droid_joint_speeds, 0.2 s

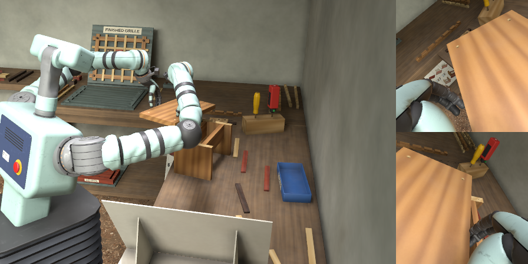R joints 99 44 -47 84 110 -117 110, 619 -71 234, -20 26 -94, 96 -14 -24, 62, tips 13 8 104, 9 88 102, 1 77 105. L joints 115 54 -73 92 121 -106 131, 590 81 236, -16 -33 -93, -84 -45 30, 55, tips 12 -6 105, 18 -73 105, 4 -73 105. Torso joints 140. Base. Camera -449 -1299 893, 62 67 -41, 74 -67 2

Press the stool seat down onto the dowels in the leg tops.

[0.00, 0.00, 0.00, -0.01, 0.00, 0.00, -0.01, 0.42, 0.000, 0.000, 0.000, 0.000, 0.000, 0.000, 0.000, 0.000, 0.000, 0.01, -0.01, -0.01, 0.00, 0.00, 0.00, 0.02, 0.51, 0.000, 0.000, 0.000, 0.000, 0.000, 0.000, 0.000, 0.000, 0.000, 0.000, 0.000, 0.000, 0.00]
